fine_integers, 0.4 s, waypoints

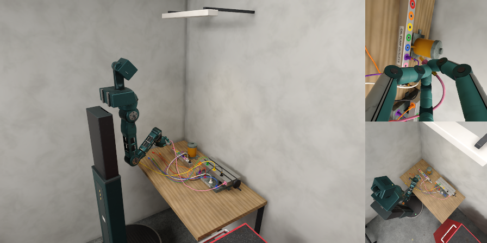R 461 84 1043, 85 16 -51, 52 -41 75, 0, tips 0 1 145, 9 5 151, -9 5 151. Base. Camera -559 -1319 1940, 59 71 -37, 77 -64 2
46074,8381,104326,19683,14003,12505,0,0,106,14538,925,534,15106,-929,536,15089,0,0,0

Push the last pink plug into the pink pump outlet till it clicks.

53243,3070,103940,17068,15193,9308,3510,0,1711,13239,-2575,-1466,11905,2571,-1464,11889,-1,0,-1
